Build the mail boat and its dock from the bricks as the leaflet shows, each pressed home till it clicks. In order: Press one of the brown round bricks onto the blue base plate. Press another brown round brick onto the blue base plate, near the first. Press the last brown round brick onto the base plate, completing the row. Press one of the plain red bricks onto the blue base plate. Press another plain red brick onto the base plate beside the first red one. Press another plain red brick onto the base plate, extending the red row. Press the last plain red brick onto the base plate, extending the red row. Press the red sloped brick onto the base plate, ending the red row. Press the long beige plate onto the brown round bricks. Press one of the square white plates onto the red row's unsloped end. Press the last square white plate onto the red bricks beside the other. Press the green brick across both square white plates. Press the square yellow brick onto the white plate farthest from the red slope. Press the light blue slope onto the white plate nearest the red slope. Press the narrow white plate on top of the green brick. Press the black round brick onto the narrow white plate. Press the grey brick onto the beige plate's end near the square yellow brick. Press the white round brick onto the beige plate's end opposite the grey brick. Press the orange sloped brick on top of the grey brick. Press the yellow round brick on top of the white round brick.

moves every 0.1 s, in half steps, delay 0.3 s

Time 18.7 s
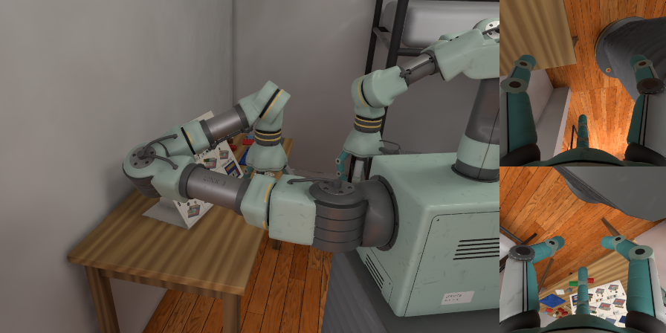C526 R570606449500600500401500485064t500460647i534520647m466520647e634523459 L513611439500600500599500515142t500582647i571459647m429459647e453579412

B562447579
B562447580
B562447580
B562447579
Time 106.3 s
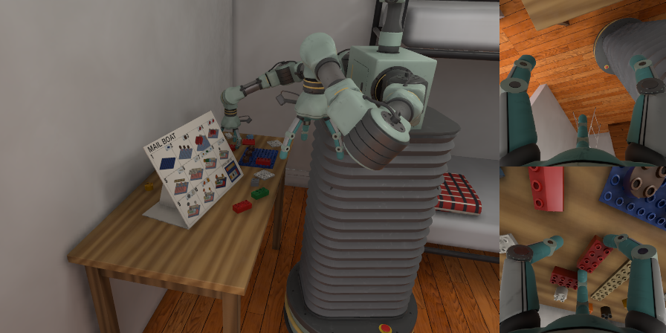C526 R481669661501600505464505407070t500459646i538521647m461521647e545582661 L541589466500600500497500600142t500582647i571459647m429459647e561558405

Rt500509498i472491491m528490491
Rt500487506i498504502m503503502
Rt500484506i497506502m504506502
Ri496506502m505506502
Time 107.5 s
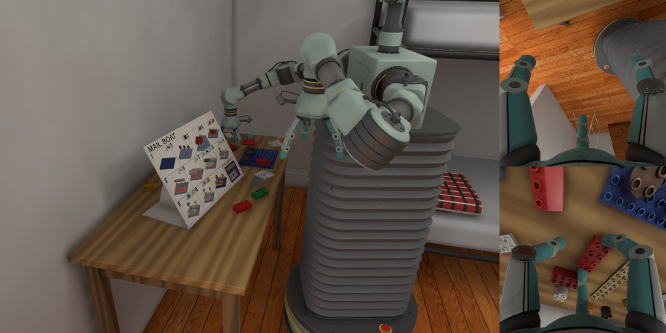C526 R481669661501600505464505407066t500463647i537521648m463522648e545582661 L541589466500600500497500600142t500582647i571459647m429459647e561558405

R505488497i485497497m516497497
R509466495i484496496m517496496
R523444484500498500500i483496496m518495496e517462525
R545428463500496500500i482495496m519495496
R577430439500492500500i481495496m519495496
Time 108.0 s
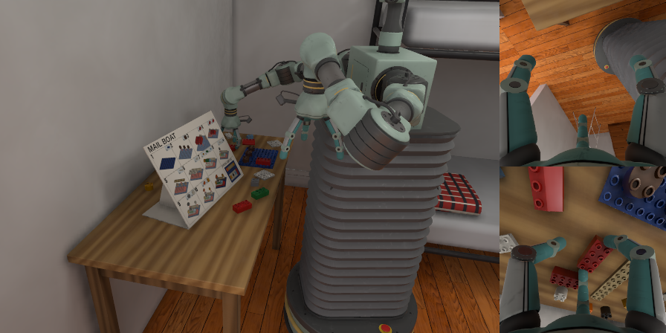C526 R481668661501600505464505407067t500463647i537523647m463522648e545582661 L541589466500600500497500600142t500582647i571459647m429459647e561558405

R607446414500488500500i480495495m520495495
R626464400500486500500i479495495m521495495
R630478395500486500500i478495495m522495494
R625486398499488498500i477495495m523495494
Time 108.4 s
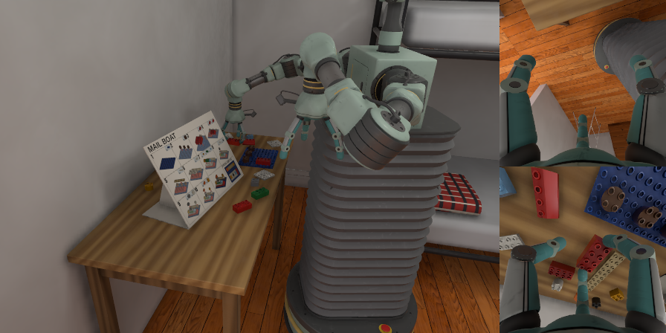C526 R488659655501600505467505406065t500463647i537521647m463521647e551575666 L541589466500600500497500600142t500582647i571459647m429459647e561558405

R614494407499490498500i476495494m523494494
R599502421499490498500i475495494m524495494
R583514436499492498500i475494494m525495494
R561522451i474494493m526495493
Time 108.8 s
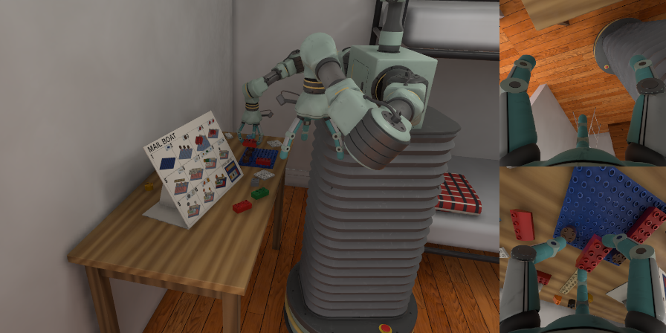C526 R508655639500600506474505404065t500463647i537520647m463520647e561571674 L541589466500600500497500600142t500582647i571459647m429459647e561558405

R540526469499496498500i473494493m527495493
R524526481i472495493
R511518491i471495492m528495492
Rm529495492
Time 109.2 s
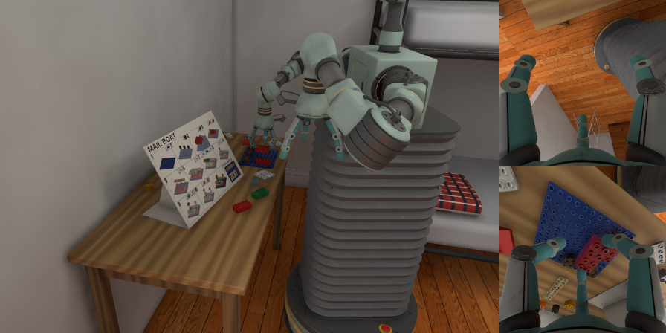C526 R520657629500600506477505403064t500463647i537519647m463519647e564572675 L541589466500600500497500600142t500582647i571459647m429459647e561558405

R502504499i470495492m530495492
Ri469495491m531494491
hold
Ri468494491m532494491
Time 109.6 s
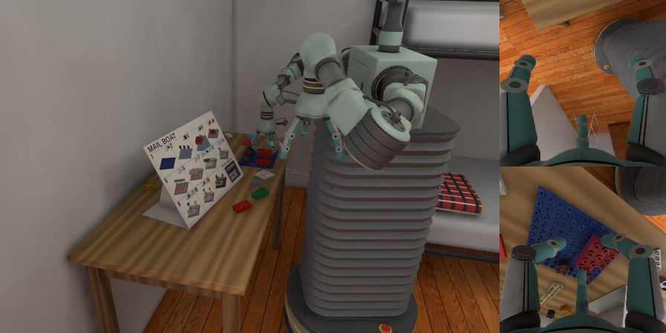C526 R522661628501600505478505403064t500463647i537519647m463519647e563574674 L541589466500600500497500600142t500582647i571459647m429459647e561558405

Ri467494490m533494490
Ri466494490
Ri466494489m534494489
Ri465494489m535494489
R502506499497500502500i464494489m536494489
R502516499490498503500i464494488m536494488
R502522499i463494488m537494488
R501524497i462494487m538494487
R501518497
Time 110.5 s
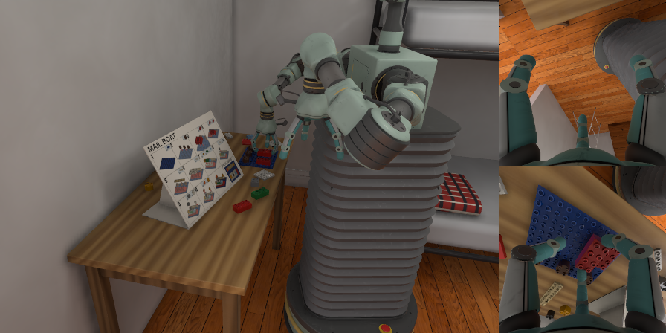C526 R522661628501600505478505402064t500463647i536519647m464519647e563574674 L541589466500600500497500600142t500582647i571459647m429459647e561558405

R500514496i461494486m539493486
R501510497i460494486m540493486
R501506497
R502504499i459493485m541493485
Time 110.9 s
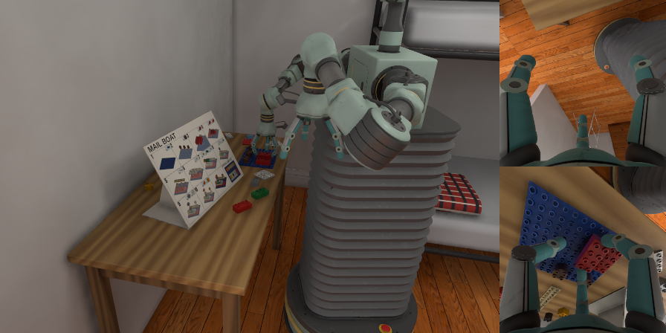C526 R522665627500600501479501402064t500463647i536519647m464519647e564576674 L541589466500600500497500600142t500582647i571459647m429459647e561558405

R502502499
R502502499i458493484m542493484
Ri457493484m543493484
Ri457493483m543493483
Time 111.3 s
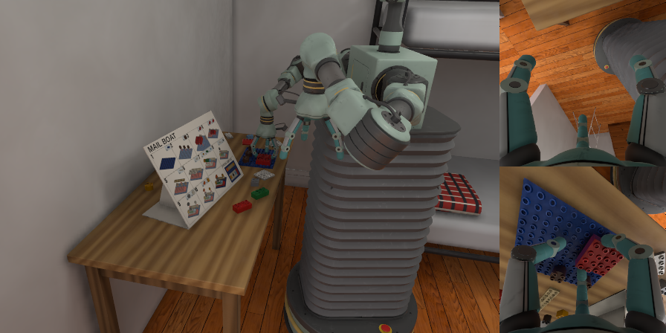C526 R522667627500600501479501402063t500463647i536519647m464519647e564577674 L541589466500600500497500600142t500582647i571459647m429459647e561558405

Ri456493483
hold
Ri456494482m544493483
hold
Ri455494482m544494482
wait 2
R504506502i455495482m545494482
R505512504
R507518507m545495482
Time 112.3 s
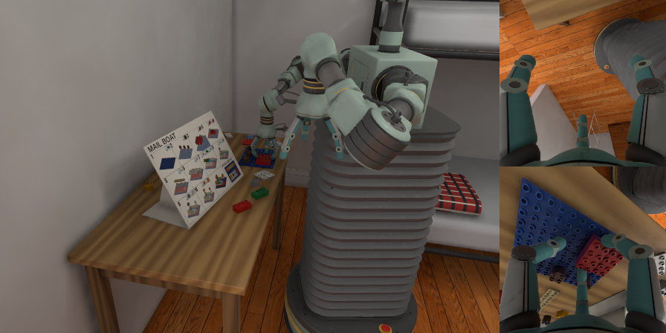C526 R522667627499600501479501402063t500463647i536519647m464519647e564577674 L541589466500600500497500600142t500582647i571459647m429459647e561558405

R508524509500500500500
R508526509i455495482
R508528509
Ri455495482
R507522507i455495482
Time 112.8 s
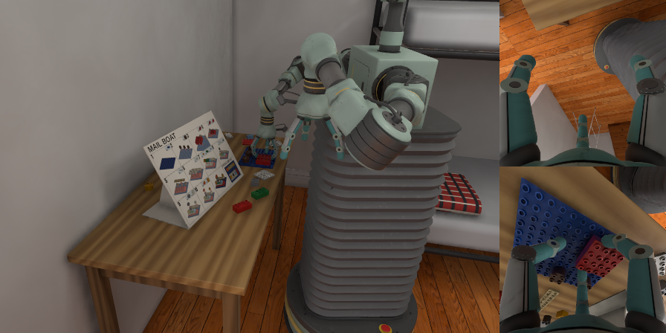C526 R522667627499600500479500402064t500463647i536519647m464520647e564577674 L541589466500600500497500600142t500582647i571459647m429459647e561558405

Rm546495482
hold
hold
R503508501
